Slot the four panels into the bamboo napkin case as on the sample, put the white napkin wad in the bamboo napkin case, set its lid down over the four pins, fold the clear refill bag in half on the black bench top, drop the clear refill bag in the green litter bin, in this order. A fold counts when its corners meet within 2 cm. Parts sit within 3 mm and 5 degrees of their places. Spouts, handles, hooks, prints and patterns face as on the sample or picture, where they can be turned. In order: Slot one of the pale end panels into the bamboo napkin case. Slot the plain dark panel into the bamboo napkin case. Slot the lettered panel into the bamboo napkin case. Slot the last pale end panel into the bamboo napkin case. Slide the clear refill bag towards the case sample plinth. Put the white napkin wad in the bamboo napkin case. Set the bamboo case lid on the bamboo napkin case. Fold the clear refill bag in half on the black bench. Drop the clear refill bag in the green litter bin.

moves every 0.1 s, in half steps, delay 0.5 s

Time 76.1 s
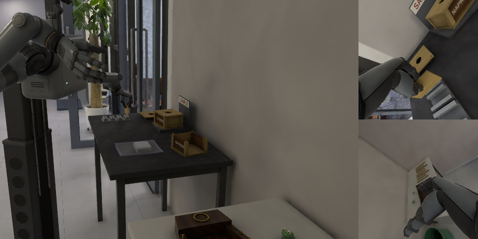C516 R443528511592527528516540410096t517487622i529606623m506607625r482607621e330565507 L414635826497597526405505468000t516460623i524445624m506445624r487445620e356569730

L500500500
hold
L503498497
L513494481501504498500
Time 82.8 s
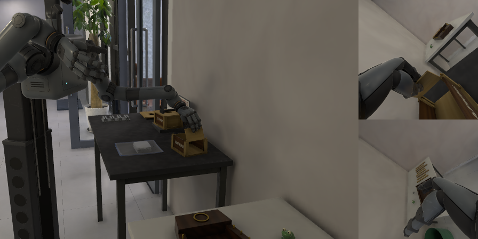C516 R443529511592527528516540410096t517487622i529606623m506607625r482607621e330565507 L520629670542587474460543581000t517460623i524445624m506445624r487445620e405591713

L507506486523500512500
L505504491514500507500
hold
hold
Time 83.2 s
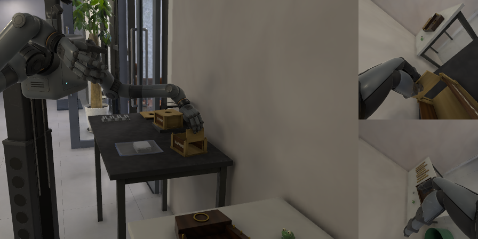C516 R443529511592527528516540410096t517487622i529606623m506607625r482607621e330565507 L522629666530595495457518588000t517460623i524445624m506445624r487445620e415587714

hold
hold
L500508500
L500520500i499518491r500501500
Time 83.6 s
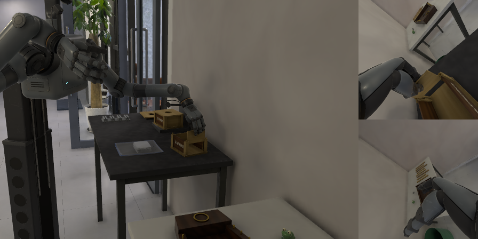C516 R443529511592527528515540410096t517487622i529606623m506607625r482607621e330565507 L523630665524597506456505590000t517460623i524445624m506445624r487445620e419586713

L500534500499500502500
L500544500
L500544500499500502500
L499540502499500502500
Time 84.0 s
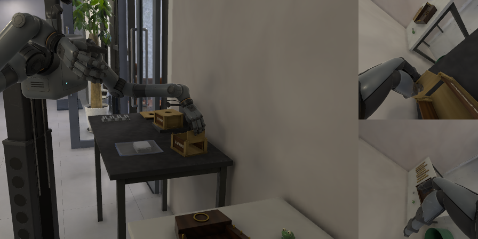C516 R443528511592527528516540410096t517487622i529606623m506607625r482607621e330565507 L523630665524597506456505590000t517460623i524445624m506445624r487445620e419586713

L501528498
L501518498
L500508500
hold
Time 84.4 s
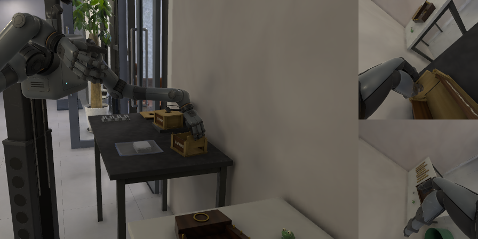C516 R443529511592527528516540410096t517487622i529606623m506607625r482607621e330565507 L523638665523597506456505590000t516460623i524445624m506445624r487445620e419587711

L499500502
hold
Lt503479491i499513494m500508496
Lt501493498i500505499m500503499r500501500
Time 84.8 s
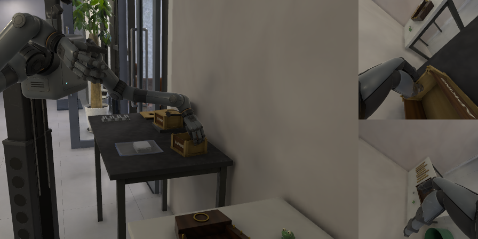C516 R443529511592527528516540410096t517487622i529606623m506607625r482607621e330565507 L523644665523597505456505590000t516460623i524445624m506445624r487445620e420588709

Lt500501500i500499500m500499500r500499500
Lt500501500i500499500r500498500
Lt500501500i500498500m500498500r500497500
Lt500502500i500498500m500498500r500497500
Lt500506500i501494500m500494500r499494500
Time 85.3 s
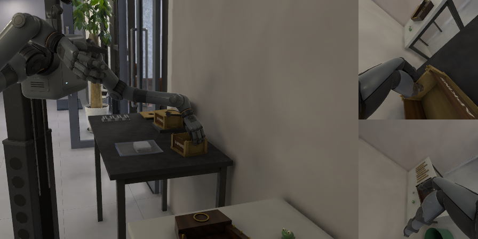C516 R443529511592527528516540410096t517487622i529606623m506607625r482607621e330565507 L523644665523597505456505590000t516461623i524445624m506445624r487445620e420588709

Lt500506500m500494500
hold
hold
L500498500
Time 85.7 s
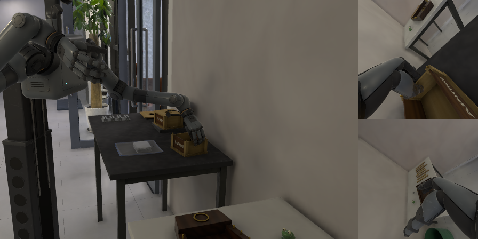C516 R443529511592527528516540410096t517487622i529606623m506607625r482607621e330565507 L523644665523597506456505590004t516463623i524443625m506443624r486443621e420588709

L500486500
L500470500
L499444502
L497422503499498502500t500504500i500497500m500497500r500496500
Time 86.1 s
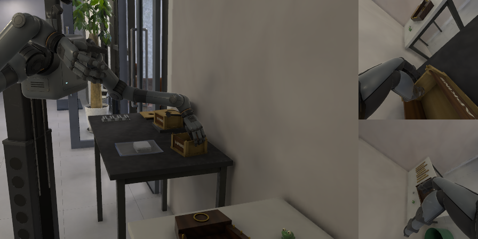C516 R443529511592527528516540410096t517487622i529606623m506607625r482607621e330565507 L523644665523597506456505590015t516469623i525437625m506437624r486437620e420588709

L488414521498492499500t500509500i501491500m500491500r499491500
L478422543496482499500t500514500i501486500m500486500r499486500
L466436566495472496500t500517500i502483500m500485500r499485501
L458448583493466495500t500518500i502483500m500483500r498483500
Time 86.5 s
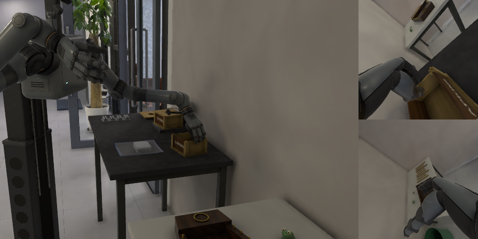C516 R443529511592527528516540410096t517487622i529606623m506607625r482607621e330565507 L523637665523597506456505590016t516469623i525437625m506437624r486437621e420587711

L453458590493464495500r499488500e417502532
L454462588494464494500e418504522
L455464586496464494500e420502516
L457466586496464494500e425502509
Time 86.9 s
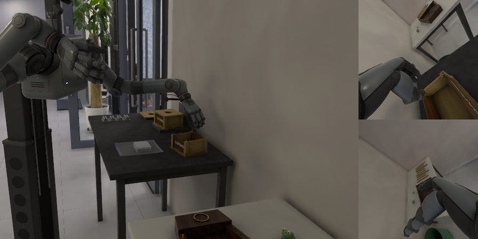C516 R443529511592527528516540410096t517487622i529606623m506607625r482607621e330565507 L520622671523597506448507585036t516479623i526426625m506426624r485426621e416584717

L457470586496462494500e425504501
L454472588496462494500e430506494
L454476588496464494500
L455478586496464494500
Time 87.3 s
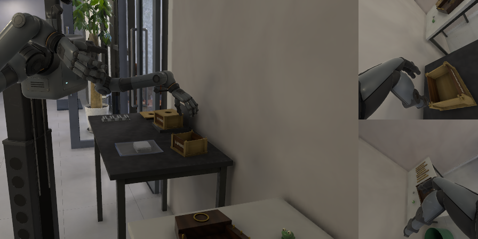C516 R443528511592527528516540410096t517487622i529606623m506607625r482607621e330565507 L510612690526596508428514568065t516494623i527412625m506412624r484412621e399584724

L459482581496466494500
L464486570498470495500
L474490550499478497500
L484494533499486497500
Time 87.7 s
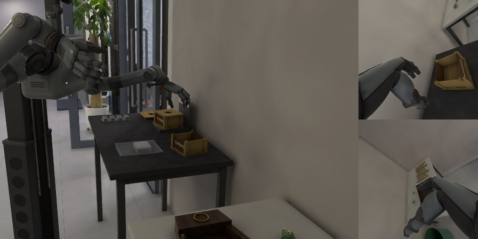C516 R443529511592527528516540410096t517487622i529606623m506607625r482607621e330565507 L499605712528595512411521541066t516495623i527412625m506412624r484412621e379585724

L493498514
L499500504
hold
L500500500
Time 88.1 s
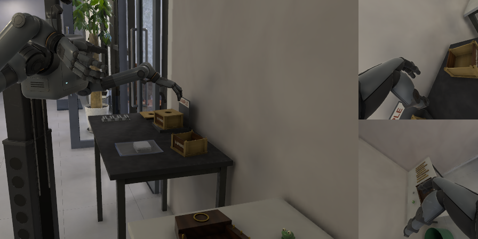C516 R443528511592527528516540410096t517487622i529606623m506607625r482607621e330565507 L491601727529594516406526520066t516495623i527412625m506412624r484412621e369586721

hold
B494500498
B483500496
B471500494
B461500492
B452500491
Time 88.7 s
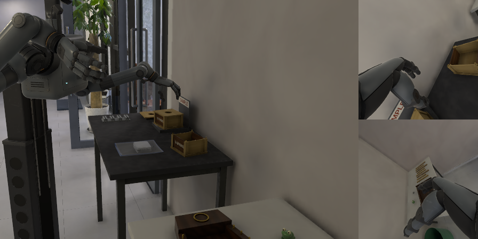C516 R443529511592527528516540410096t517487622i529606623m506607625r482607621e330565507 L490601729529594516405526518066t516495623i527412625m506412624r484412621e368586720

B444501489
B439501488
B436501488
B435501489
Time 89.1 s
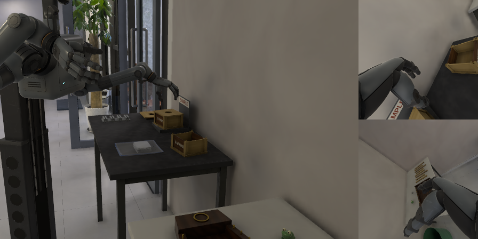C516 R437529511592528527515540410096t517487622i529606623m506607625r482607621e322565508 L486601729529594516405526519066t516495623i527412625m506412624r484412621e362586721

B436501488
B440501489
B445500491
B453500492
